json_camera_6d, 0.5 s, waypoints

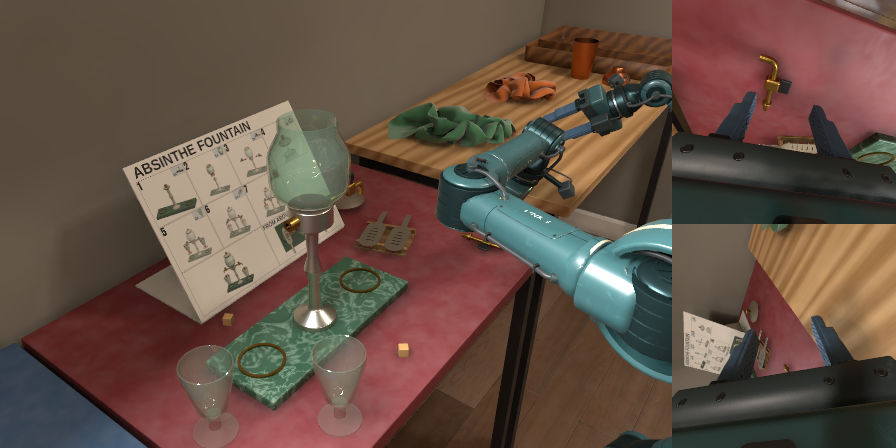R 488 -213 1365, -75 28 60, 66 45 61, 62. L 324 -2 1246, -23 73 65, -57 44 -70, 62. Base. Camera 709, -1 -86 -51
{"right": {"position": [0.488, -0.213, 1.365], "rotation": [0.097, -0.846, 0.524, 0.656, 0.450, 0.606], "gripper": 0.062}, "left": {"position": [0.324, -0.002, 1.246], "rotation": [0.789, 0.529, -0.314, -0.570, 0.438, -0.695], "gripper": 0.062}, "base": [0.000, 0.000, 0.000]}

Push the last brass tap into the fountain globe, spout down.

{"right": {"position": [0.487, -0.213, 1.364], "rotation": [0.097, -0.846, 0.523, 0.656, 0.450, 0.606], "gripper": 0.062}, "left": {"position": [0.316, 0.040, 1.292], "rotation": [0.750, 0.578, -0.323, -0.610, 0.413, -0.677], "gripper": 0.062}, "base": [0.000, 0.000, 0.000]}
